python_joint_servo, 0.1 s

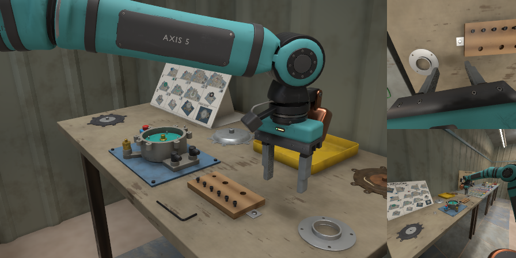R joints 37 22 82 0 77 -38, 691 -483 73, 0 1 -100, -2 100 1, 62. Base. Camera 194 -791 383, 62 70 -34, 74 -68 -5
arm.servo_j([0.647, 0.376, 1.437, 0.002, 1.339, -0.666])
arm.gripper.move(0.062)
base.move(0.000, 0.000, 0.000)

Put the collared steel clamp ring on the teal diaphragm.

arm.servo_j([0.719, 0.458, 1.336, -0.004, 1.352, -0.702])
